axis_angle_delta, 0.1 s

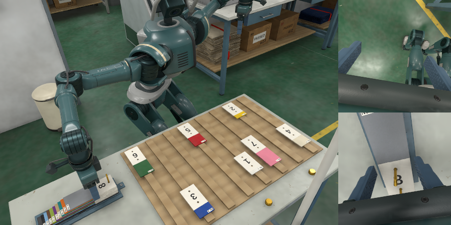R 117 -704 863, -1 -1 -100, -87 49 0, 66. L 273 359 1014, 1 1 -100, 1 -100 -1, 110. Base. Camera 609 -1002 1570, -40 66 -63, 88 48 -6

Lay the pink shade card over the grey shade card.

right position: 0.0 0.0 2.4; rotation: -0.09 -0.07 0.99 0.2
left position: 0.0 0.0 0.0
